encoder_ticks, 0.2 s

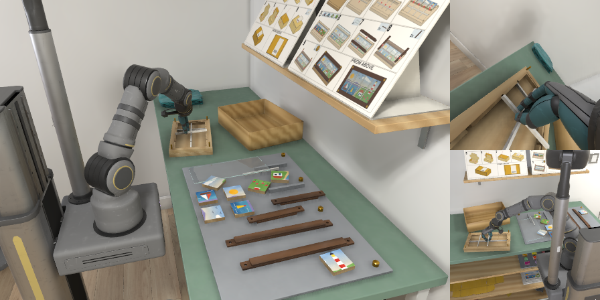R joints -42 33 19 90 9 23 -38, 320 482 45, 9 0 -100, 10 99 1, 1, tips 12 31 104, 17 45 105, 3 45 106. Torso joints 439. Base. Camera 184 -862 631, 19 87 -45, 97 -23 -3
1567,2418,2263,3074,2153,2313,1615,1,12,31,104,17,45,105,3,45,106,439,0,0,2048

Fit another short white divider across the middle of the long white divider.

1560,2420,2258,3076,2148,2302,1618,0,13,38,102,17,41,104,4,43,104,439,0,0,2048
